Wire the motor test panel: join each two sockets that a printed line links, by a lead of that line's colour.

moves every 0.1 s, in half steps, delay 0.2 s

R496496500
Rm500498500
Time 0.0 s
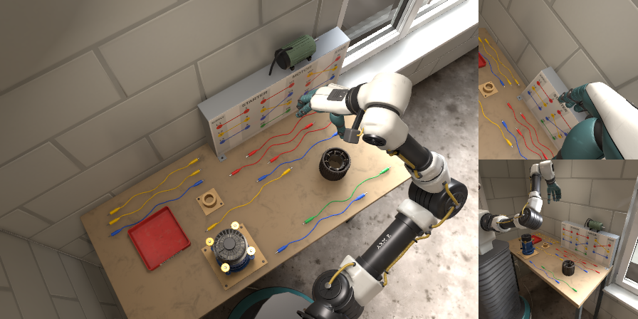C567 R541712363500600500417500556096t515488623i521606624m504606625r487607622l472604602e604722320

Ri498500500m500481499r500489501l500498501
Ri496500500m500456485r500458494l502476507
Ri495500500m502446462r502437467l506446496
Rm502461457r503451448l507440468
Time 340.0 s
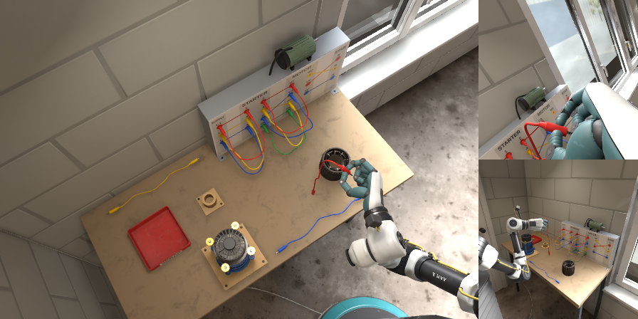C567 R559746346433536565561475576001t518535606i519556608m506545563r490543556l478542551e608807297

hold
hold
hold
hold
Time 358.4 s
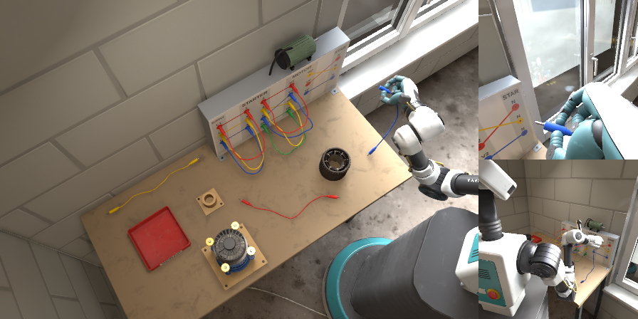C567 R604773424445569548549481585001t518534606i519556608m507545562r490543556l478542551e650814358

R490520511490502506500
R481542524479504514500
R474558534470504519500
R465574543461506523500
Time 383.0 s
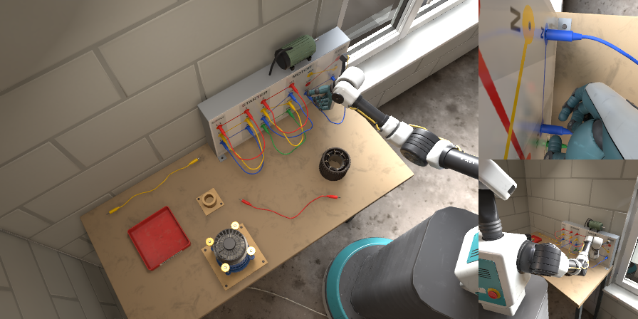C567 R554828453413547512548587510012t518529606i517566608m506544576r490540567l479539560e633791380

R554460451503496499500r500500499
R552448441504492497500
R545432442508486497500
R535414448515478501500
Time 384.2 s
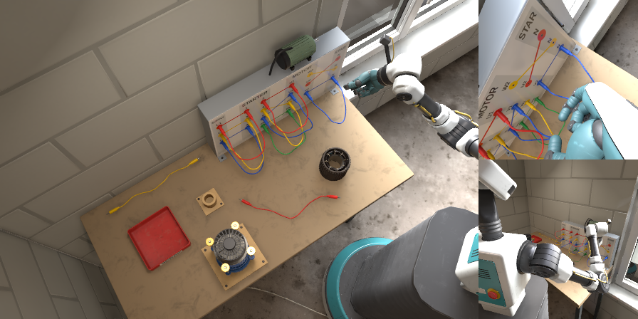C567 R575779432412543481524577560011t518529606i517566607m506543575r490541566l479539560e665792392

R513376487531454509500
R513386488528458507500
R510410489521466506500
R504436491515476505500
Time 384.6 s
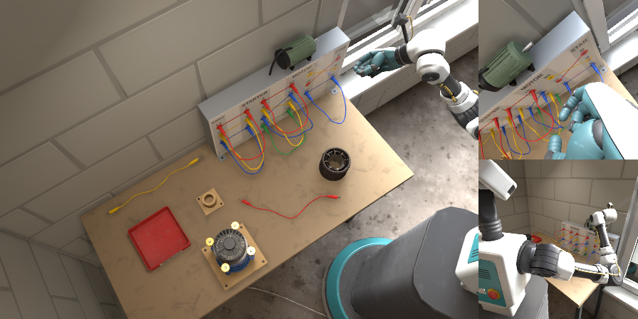C567 R579754429419544461496562579011t518529606i517566607m506543575r490541566l479539560e670777403

R503464495510486503500
R500482496
hold
hold
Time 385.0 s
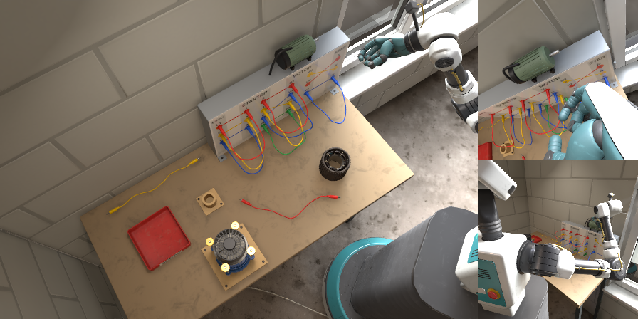C567 R580743427425546454482553583011t518529606i517566607m506543575r490541566l479539560e668770406

hold
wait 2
B504505501
B510515502
B517525504
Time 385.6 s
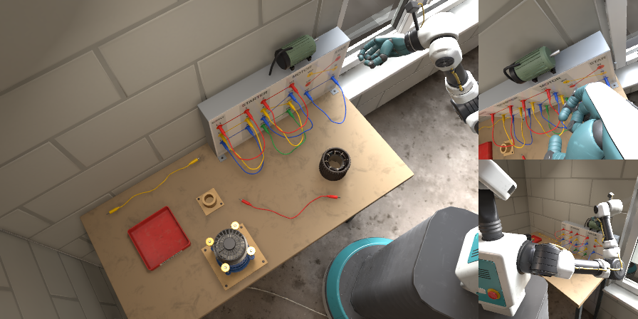C567 R580743427424546454482553583011t518529606i517566607m506543575r490541566l479539560e668770406

B524535506
B530543507
B534549507
B536552508
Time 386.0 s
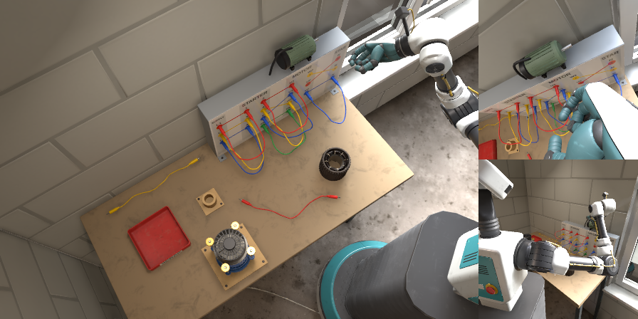C567 R570742421425546453481553582011t518529606i517566607m506543575r490541566l479539560e655771400

B537554509
B536552508
B534550508
B531545507
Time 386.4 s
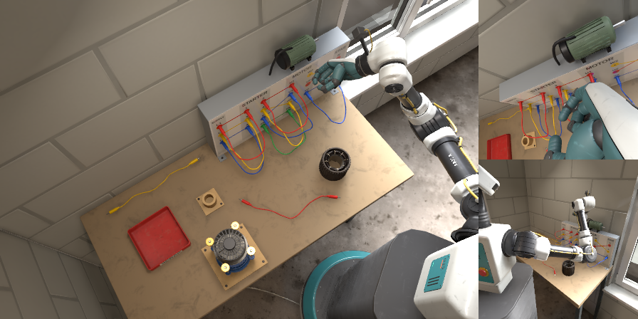C567 R541743406426546451479553582011t518529606i517566607m506543575r490541566l479539560e630770388

B526538506
B521529505
B514519504
B506509502
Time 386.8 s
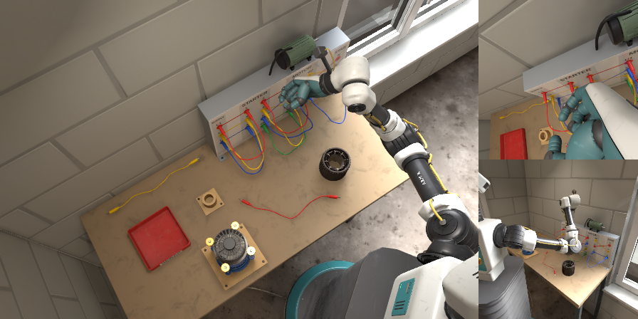C567 R517743392427547450478553582011t518529606i517566607m506543575r490541566l479539560e608770376

R508496502 B504506501
B509511501
B517521503
B524531505
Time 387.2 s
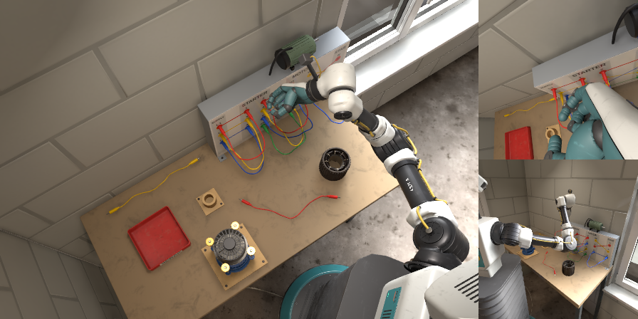C567 R511743389428546449477554581011t518529606i517566607m506543575r490541566l479539560e602769373

B531540507
B536546507
R496498500500500500500 B539550508
R504498504 B540551508
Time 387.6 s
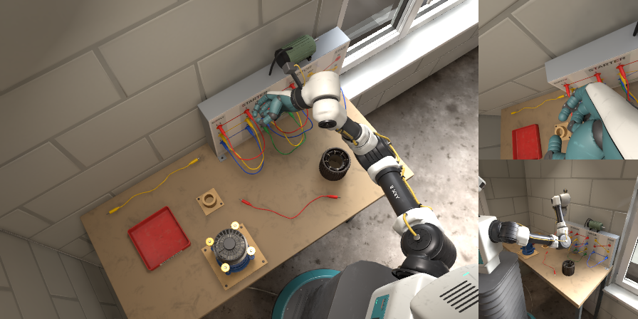C567 R497742380428546448476553581011t518529606i517566607m506543575r490541566l479539560e583771365

B540551509
B537548508
B534544507
B530538506
